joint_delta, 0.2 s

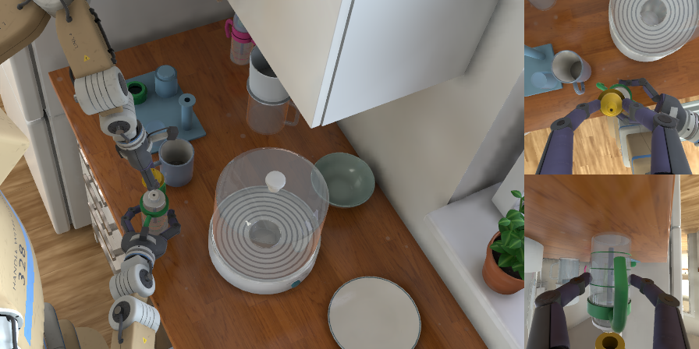R joints 36 15 -78 94 -4 -23 -50, 402 117 63, 43 82 -38, -89 46 0, 52, tips 0 -37 146, 0 32 146. L joints 119 15 -112 116 -67 3 -85, 409 135 182, 25 -2 -97, -9 -100 0, 27, tips 0 22 146, 0 -22 146. Torso joints 618. Base. Camera 181 -718 1537, 27 48 -83, 93 -37 9

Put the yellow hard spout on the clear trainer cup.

R500500500500500500500485t500519496i500475493 L475476496495511470499485t500487495i500519493 B500500500
